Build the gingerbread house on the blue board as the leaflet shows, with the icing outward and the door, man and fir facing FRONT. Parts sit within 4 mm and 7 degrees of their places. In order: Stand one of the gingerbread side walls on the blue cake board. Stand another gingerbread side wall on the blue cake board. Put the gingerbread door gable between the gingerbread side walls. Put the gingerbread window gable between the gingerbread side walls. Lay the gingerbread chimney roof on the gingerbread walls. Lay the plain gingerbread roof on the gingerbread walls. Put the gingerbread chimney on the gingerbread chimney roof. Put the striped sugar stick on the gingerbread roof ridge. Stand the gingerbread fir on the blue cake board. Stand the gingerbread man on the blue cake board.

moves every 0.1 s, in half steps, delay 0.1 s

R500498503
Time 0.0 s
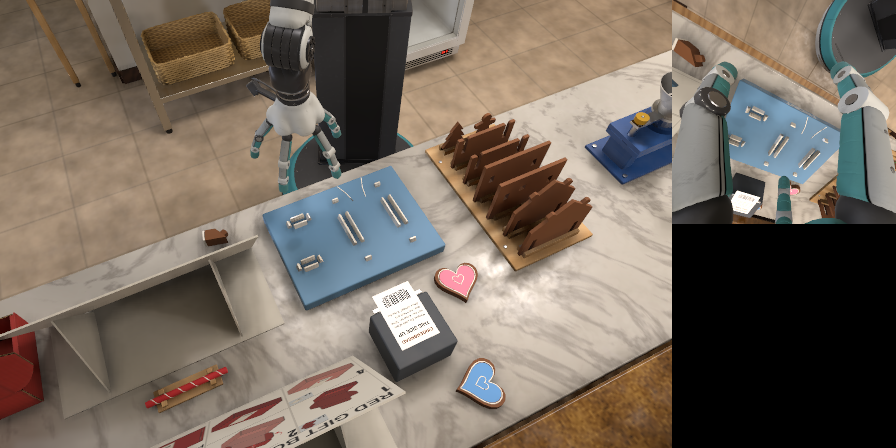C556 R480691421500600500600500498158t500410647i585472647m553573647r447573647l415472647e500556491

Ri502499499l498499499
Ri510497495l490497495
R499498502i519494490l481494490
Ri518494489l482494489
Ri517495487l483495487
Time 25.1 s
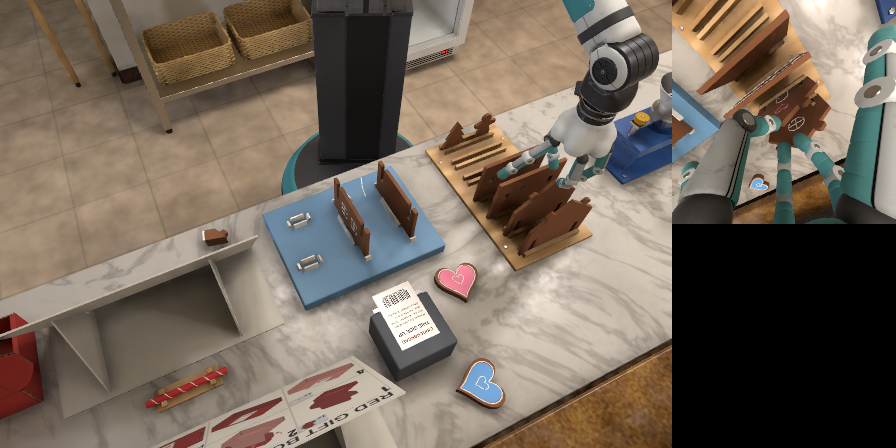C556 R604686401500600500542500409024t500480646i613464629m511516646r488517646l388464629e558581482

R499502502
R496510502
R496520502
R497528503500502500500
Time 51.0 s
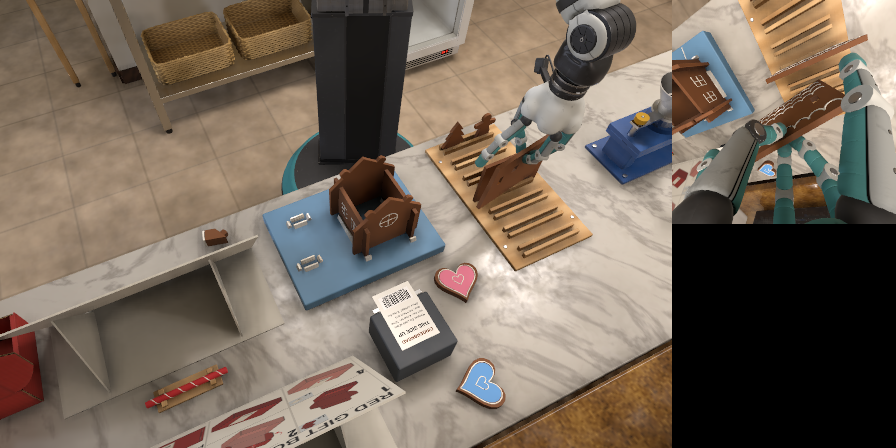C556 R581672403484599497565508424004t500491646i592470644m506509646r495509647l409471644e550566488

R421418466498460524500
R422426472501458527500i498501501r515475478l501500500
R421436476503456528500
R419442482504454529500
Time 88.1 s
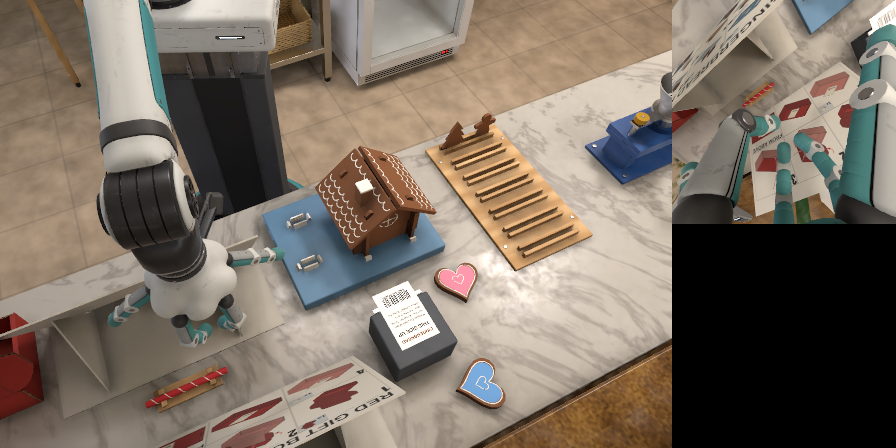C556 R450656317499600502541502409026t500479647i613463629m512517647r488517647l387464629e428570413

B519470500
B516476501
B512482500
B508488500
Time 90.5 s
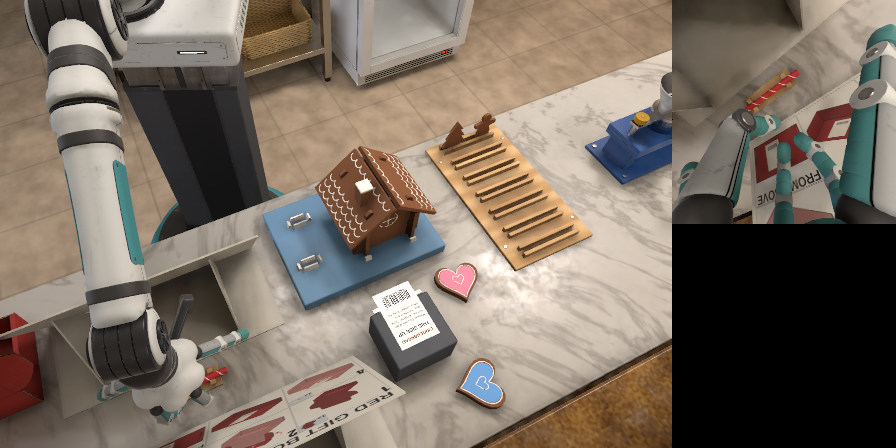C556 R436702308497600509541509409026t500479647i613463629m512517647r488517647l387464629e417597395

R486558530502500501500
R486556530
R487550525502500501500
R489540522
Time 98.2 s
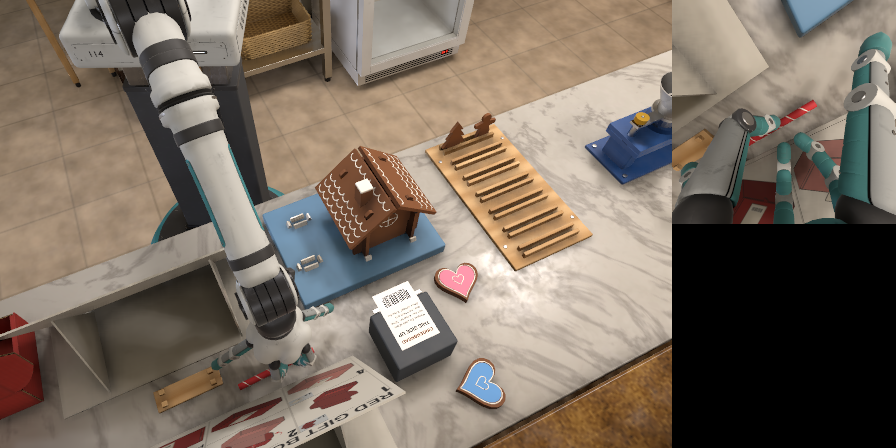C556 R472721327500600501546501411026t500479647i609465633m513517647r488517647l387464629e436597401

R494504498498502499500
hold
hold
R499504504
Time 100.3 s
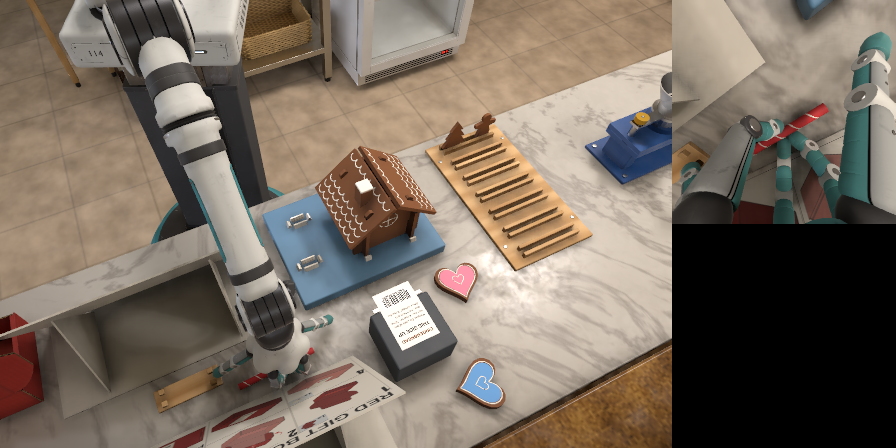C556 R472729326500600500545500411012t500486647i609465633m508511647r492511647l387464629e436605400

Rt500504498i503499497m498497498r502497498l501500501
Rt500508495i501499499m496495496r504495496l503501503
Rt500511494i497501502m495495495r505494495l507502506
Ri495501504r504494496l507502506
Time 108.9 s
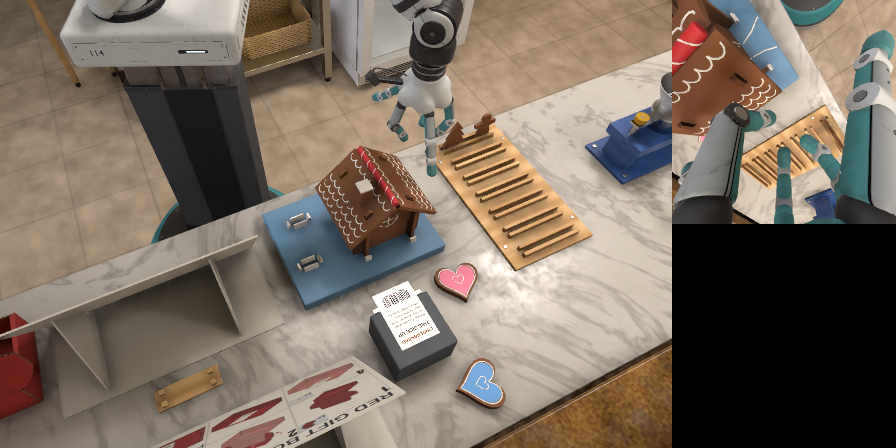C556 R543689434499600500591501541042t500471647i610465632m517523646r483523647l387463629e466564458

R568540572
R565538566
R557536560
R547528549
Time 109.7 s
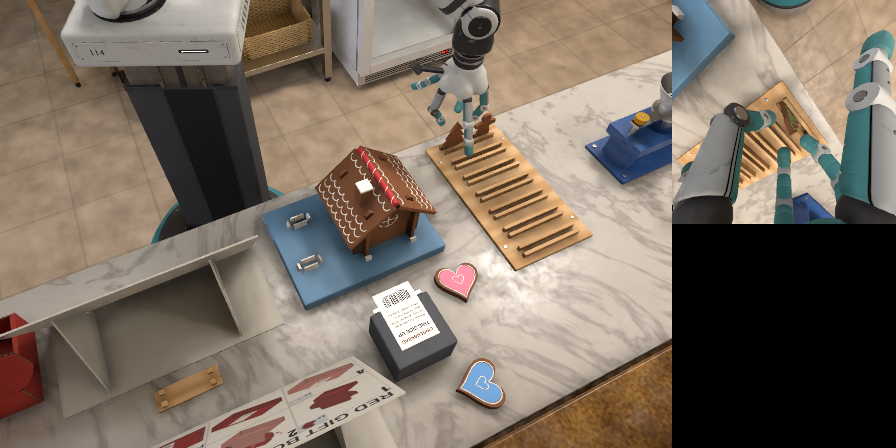C556 R564702455499600500591500541042t500471647i610465632m517523646r483523647l387463629e479582467

R499498502
hold
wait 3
R498498499
R497498497
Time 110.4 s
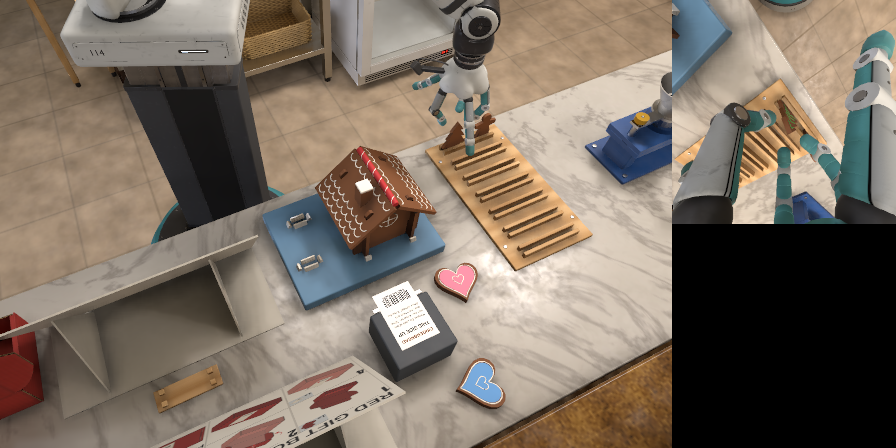C556 R564702455500600500591500541042t500471647i610465632m517523646r483523647l387463629e479583467

R497498497
hold
hold
hold
R497504500
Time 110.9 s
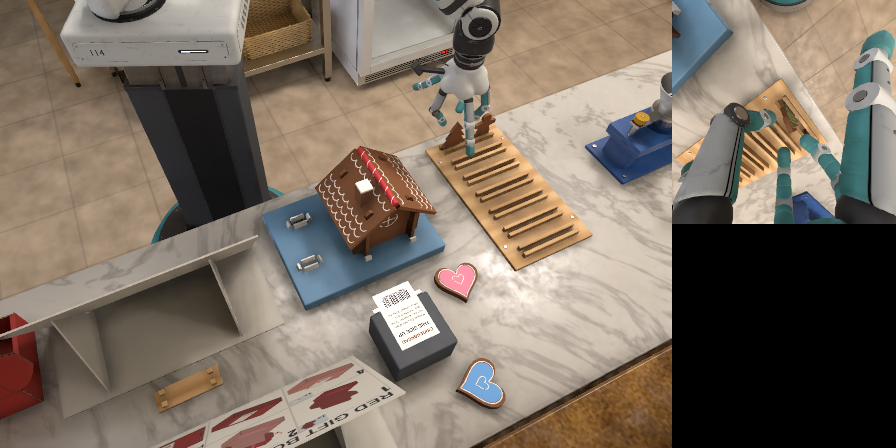C556 R564702455500600500591500541042t500471647i610465632m517523646r483523647l387463629e479583467

R497510500
R499520502
R499528502
R496532502
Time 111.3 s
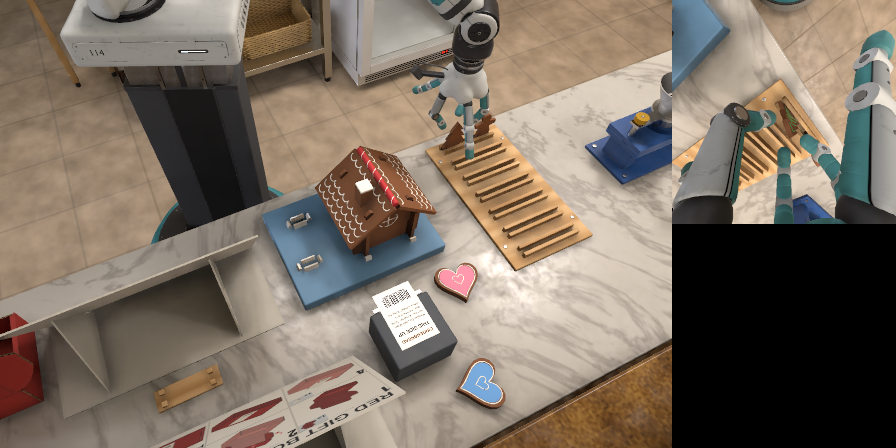C556 R564706455500600500591500541042t500471647i610465632m517523646r483523647l387463629e480585467

R496528502498502499500t500502500i503499497m499499500r501499500
R497522500t500506500m497496500r503496500
R497512500t500509500m495494500r505493500
R497504500500500500500t500510500m494492500r506491500
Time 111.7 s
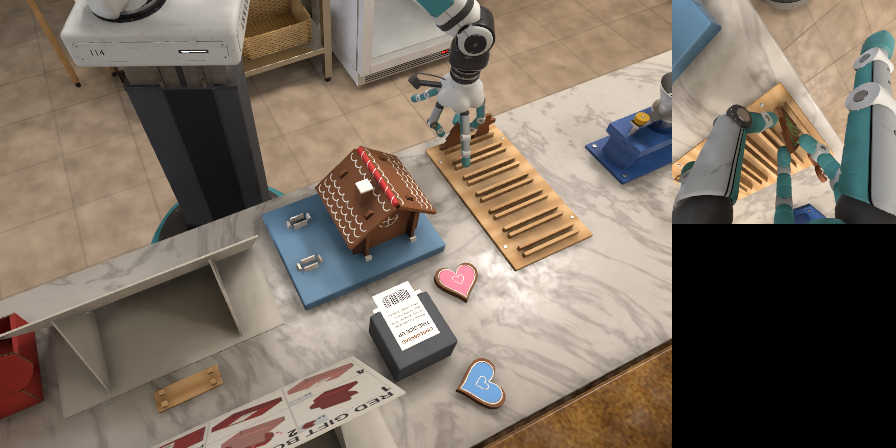C556 R564712455501600500592500540036t500475647i610465632m516521647r485521647l387463629e481589467

Rt500505500m497496500r503495500
Rt500504500m497496500r503496500
Rt500502499i502499498m499498499r502498499
Rt500505497i500499500m497496497r503496497l504501504
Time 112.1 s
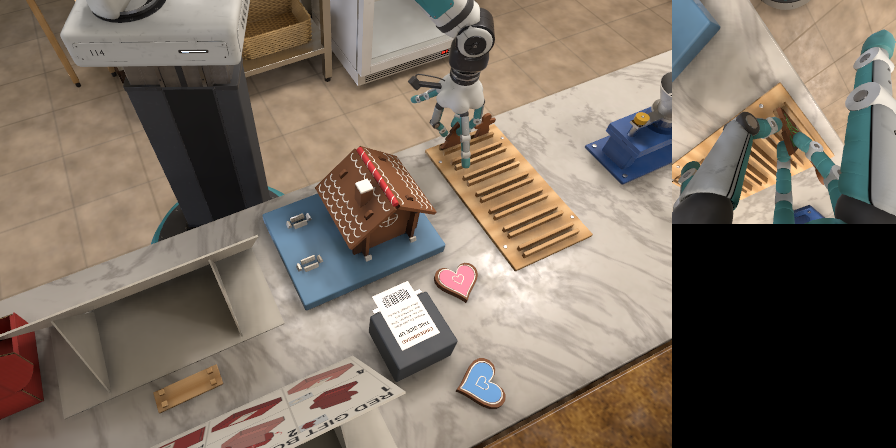C556 R564712455500600500592500540020t500483647i610464632m511515647r489514647l387463629e481589467

Ri497501503l506502505
Rt500504498i495502504m497497498r503497498l506502505
Ri494502505l506502505
Ri495502504l506502505
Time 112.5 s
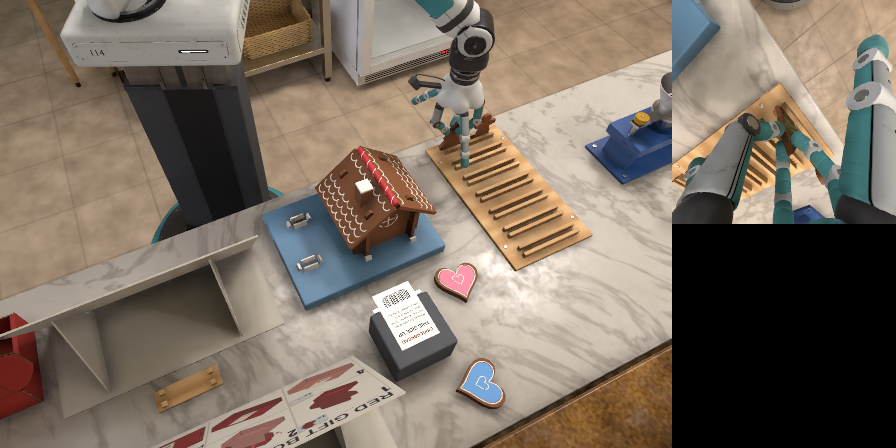C556 R564712455500600500592500540013t500488644i606466635m511512645r490511645l393465635e481589467

Ri495502504l506502505
hold
R497490500l501500501
R497478500i499500500l499500499
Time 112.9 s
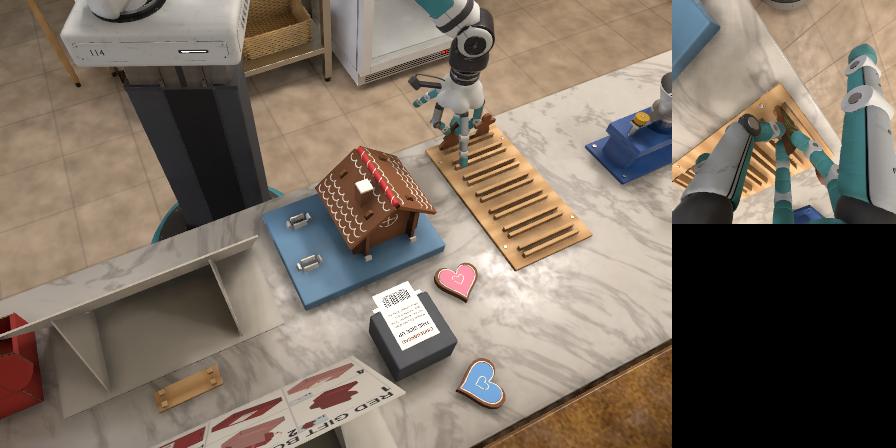C556 R564711455500600500592500540013t500489644i601468639m511512645r490511645l399467639e481589467

R493460496
R486446491i499500500
R471436479i496501502
R454430465i495502503
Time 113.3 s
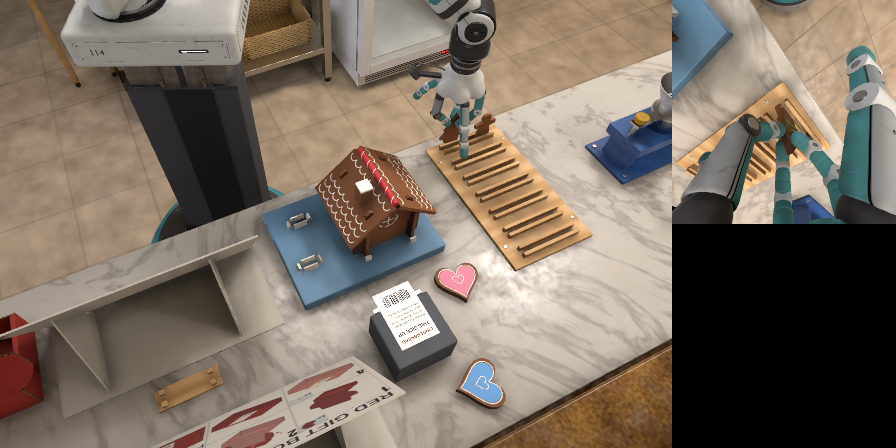C556 R562703453501600500592500540013t500489644i599468640m511512645r490511645l401468641e479583467

R436426449i495502503
R423424442
R419422438
R419422435
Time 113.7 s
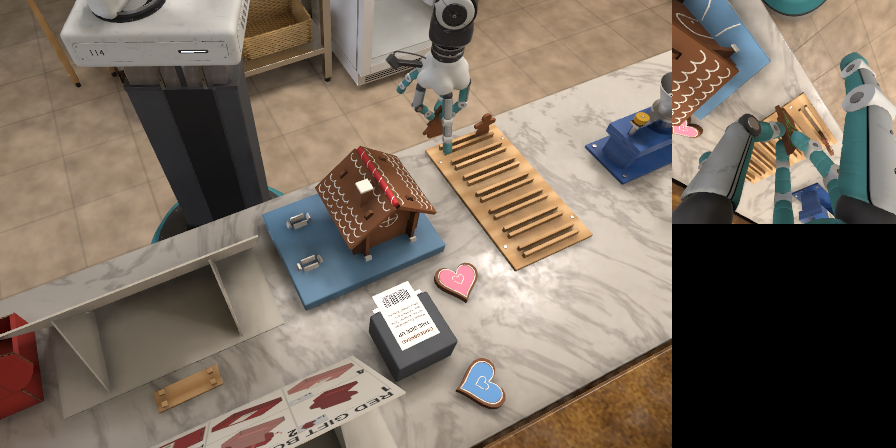C556 R548686442501600500592499540013t500489644i594470643m511512645r490511645l402468641e468565462

R419424435
R419424438i499500500
R419426438
R417430437500500503500
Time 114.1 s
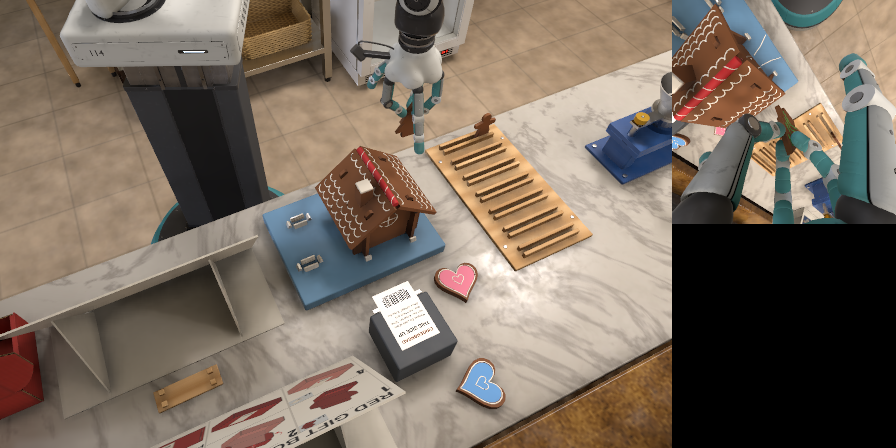C556 R530670427501600500592499540013t500489644i593470643m511512645r490511645l402468641e453550458

R419438435
R420448437
R424464438
R426478439
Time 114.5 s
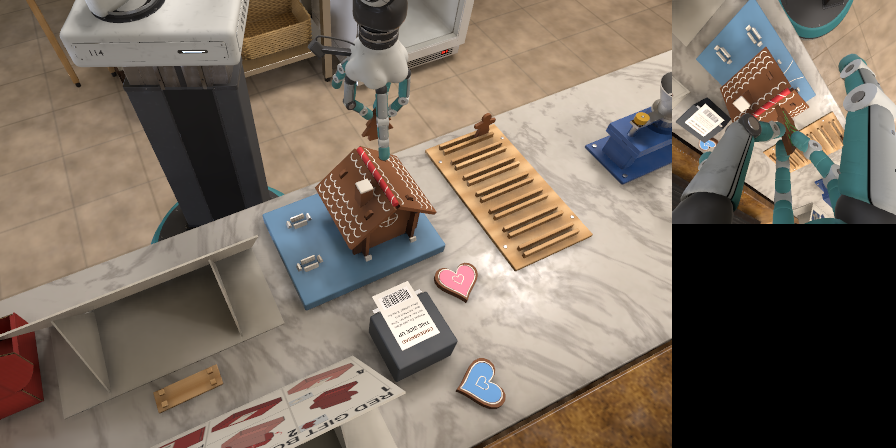C556 R511657411501600500592499540013t500489644i593470643m511512645r490511645l402468641e436540456

R430502440
R435524441
R441548443
R446564443
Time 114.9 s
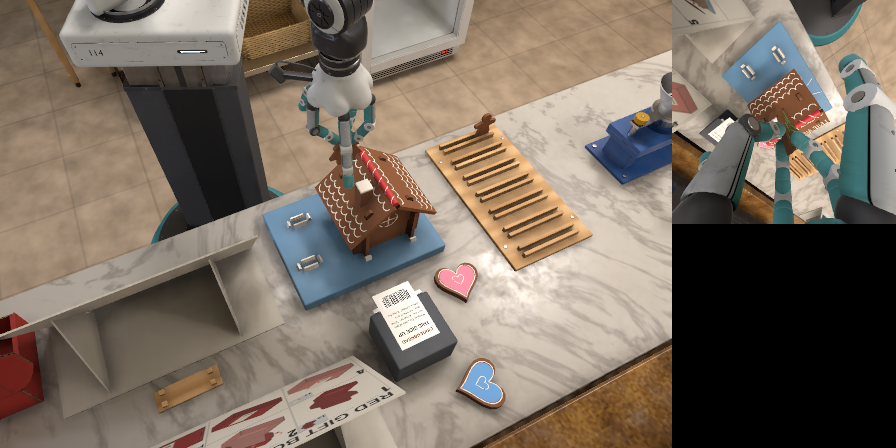C556 R499660399500600500592500540013t500489644i593470643m511512645r490511645l402468641e432539452

R451580444500498500500
R454592446
R457600449
R458602450
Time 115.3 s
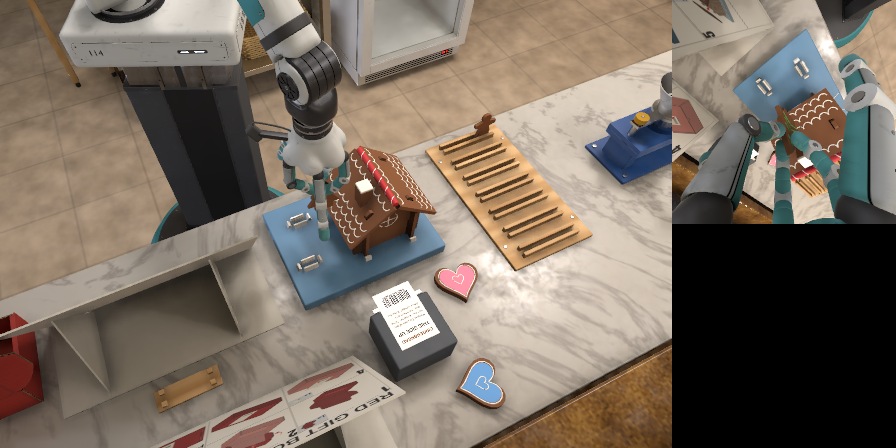C556 R488679386500600501591499541013t500489644i593470643m511512645r490511645l402468641e435546441

R463592454
R468578460497500500500
R475556474
R484532484
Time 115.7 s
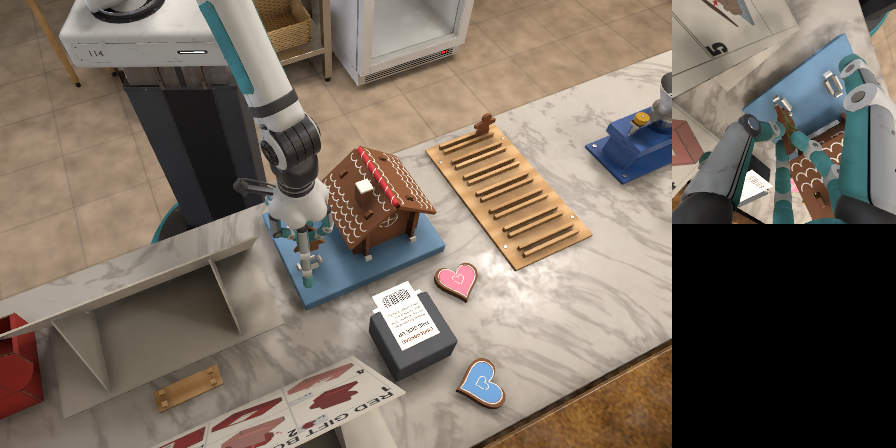C556 R481699376500600501591500541013t500489644i593470643m511512645r490511645l402468641e439557428

R494512495
hold
R497498503
hold
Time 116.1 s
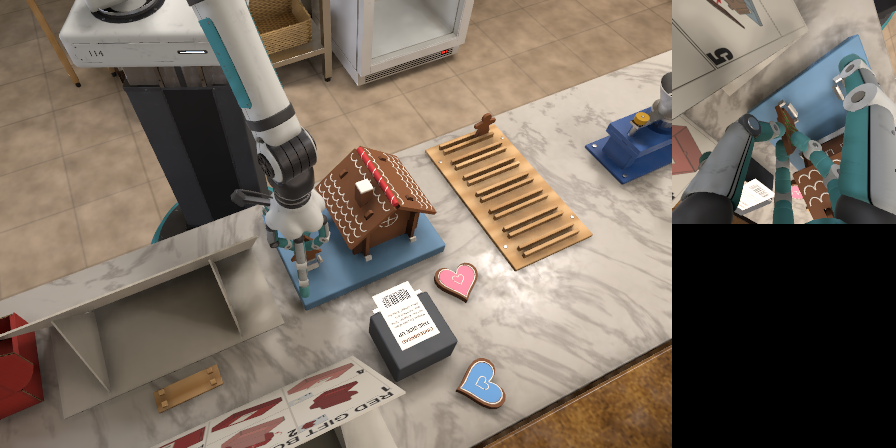C556 R480702375500600500591500541013t500489644i593470643m511512645r490511645l402468641e440560425

hold
hold
hold
R499498504
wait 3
R499500502500498497500
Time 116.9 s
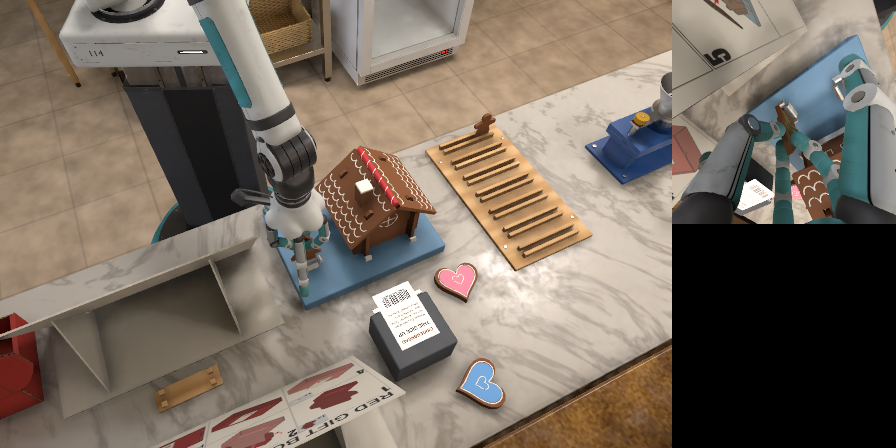C556 R480702375500600500591500541013t500489644i593470643m511512645r490511645l402468641e440560425

R497504503501496496500
R497510503501496496500
R497514503501496496500
R497516503500498497500
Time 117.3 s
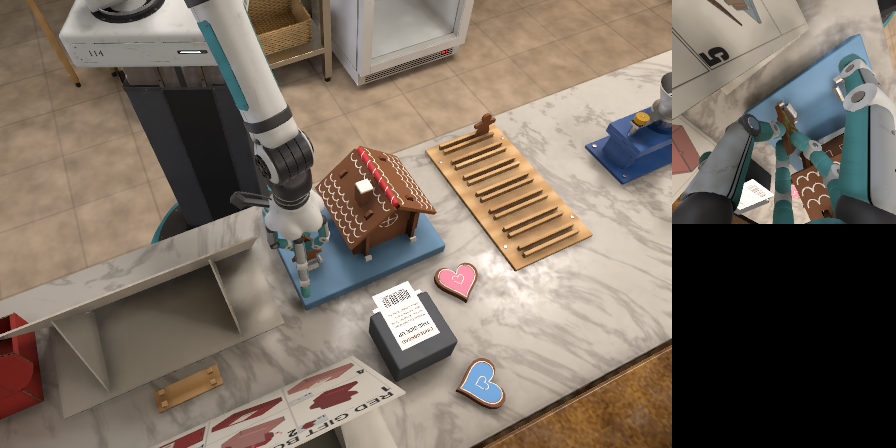C556 R480704375503600501590497543013t500489644i593470643m511512645r490511645l402468641e440561424

R497514503
R499510502
R499506502
hold
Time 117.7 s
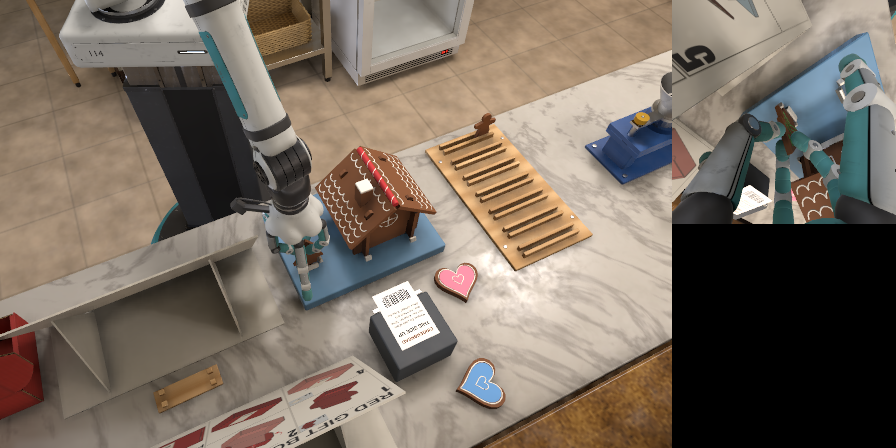C556 R480707375503600501590497544013t500489644i593470643m511512645r490511645l402468641e440562423

hold
hold
R496498502t500499501i502499499m498500500r502500500l497499498
R494500501t500496501i509497495m499501500r501502500l493498495
Rt500490502i515495490m502505501r498506501l488496490
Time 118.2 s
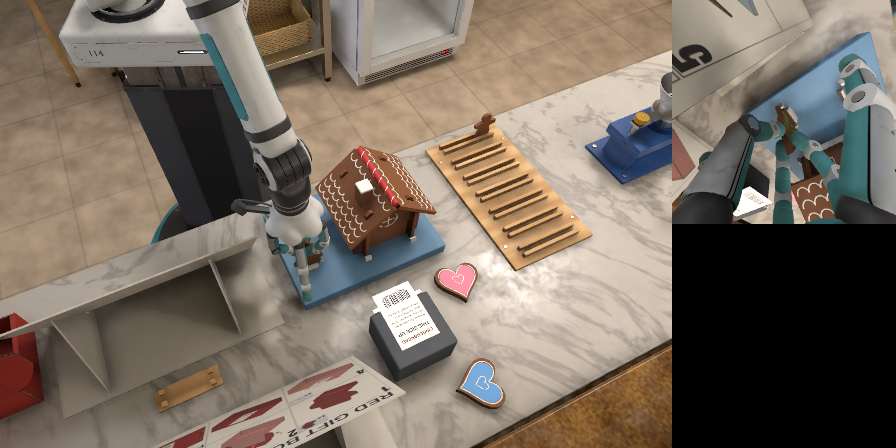C556 R480708375503600501590497544013t500488644i594469642m511512645r490511646l401468640e440563423

Rt500486502m505509501r495510501l492497493
Ri511496491m505509501r494510501l495498495
Rm503505501r496506501
Rr499502500
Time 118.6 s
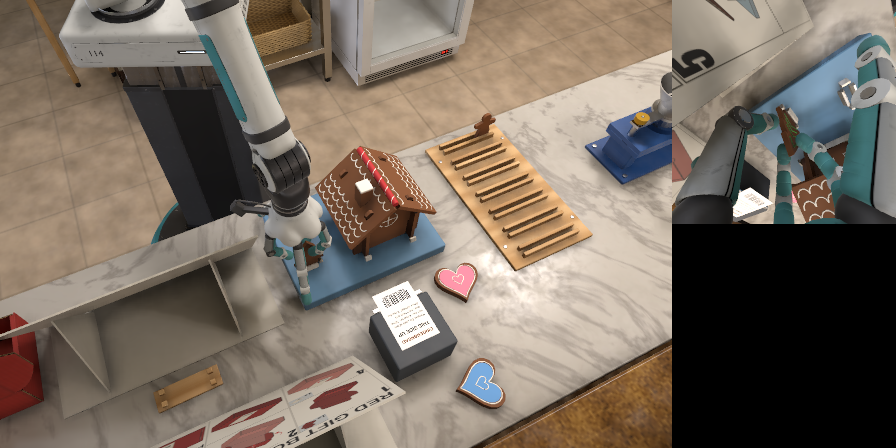C556 R480708375503600501590497544033t500475646i608465633m515520646r486519646l395466636e440563423

hold
Ri501500499
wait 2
R497488503
R497476503
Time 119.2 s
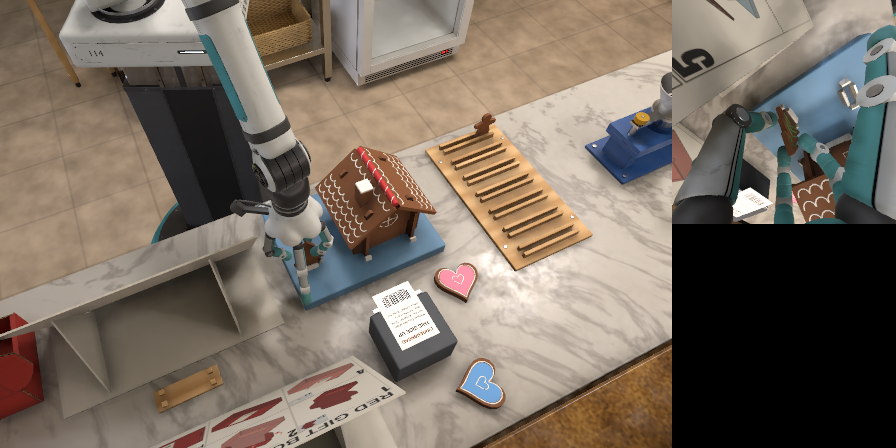C556 R480708375503600501590497544038t500473646i613463629m516522647r485521646l395466636e440563423

R497458503
R502442507t500498500m501502500r499502500
R519432518r498502500
R536428535
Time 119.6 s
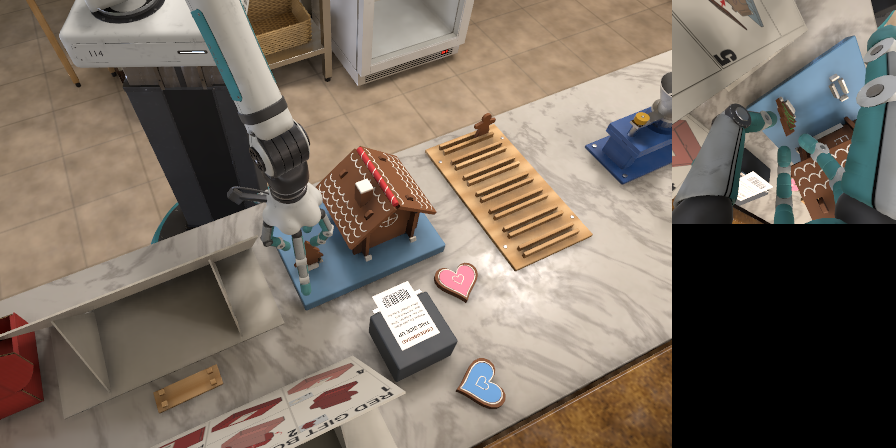C556 R480698376504600500590497543039t500472646i613463629m516522647r484522646l395466636e438557426

R556426551
R570424560501500498500
R574424564
R573424566
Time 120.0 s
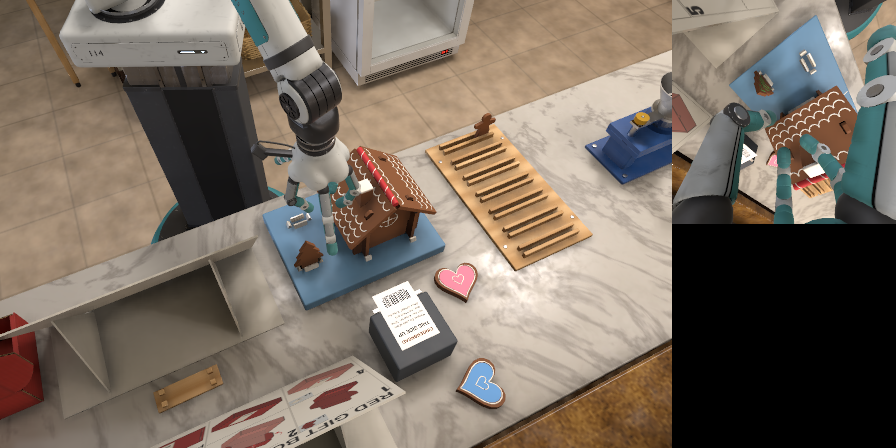C556 R496679389504600501590496543042t500471646i613463629m517524647r483523646l395466636e438548441

R575430567501502498500
R576438568503502497500
R579450568
R580462569503500497500
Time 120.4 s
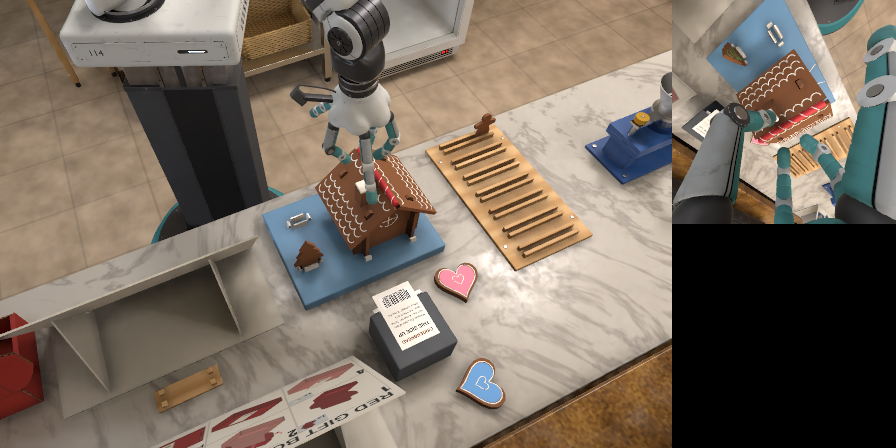C556 R513666404505600501590495542042t500471646i613463629m517524647r483523646l395466636e440544450

R582478570
R582494573501500496500
R582516573501502496500
R584530572
